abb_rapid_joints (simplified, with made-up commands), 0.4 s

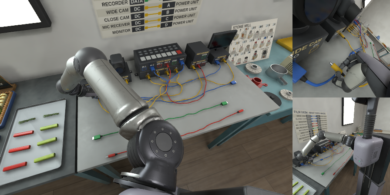R joints 110 39 12 69 115 75 -18, 435 -459 24, 5 -15 -99, -87 -50 3, 3, tips 16 27 90, 16 46 91, 6 39 52, -9 37 46. Torso joints 826. Base. Head -77 53. Camera 67 -74 630, 13 -58 -80, -97 -22 0
MoveAbsJ [110.1,39.4,12.3,68.9,114.6,75.4,-17.6], v10, fine, tool0;
g_MoveTo 2.7;
Set_thumb [15.8,27.0,90.0];
Set_index [15.6,45.9,91.4];
Set_middle [5.6,38.7,51.6];
Set_ring [-8.7,36.9,45.9];
Set_torso [825.6];
Set_base [0.0,0.0,0.0];
Set_head [-77.0,53.1];

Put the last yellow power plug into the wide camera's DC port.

MoveAbsJ [98.9,37.7,15.8,49.5,117.5,78.9,-28.5], v200, fine, tool0;
g_MoveTo 0.0;
Set_thumb [15.8,41.9,83.0];
Set_index [18.6,31.9,82.3];
Set_middle [5.6,37.7,52.6];
Set_ring [-8.7,36.7,46.2];
Set_base [0.0,-0.1,0.0];
Set_head [-76.9,53.1];
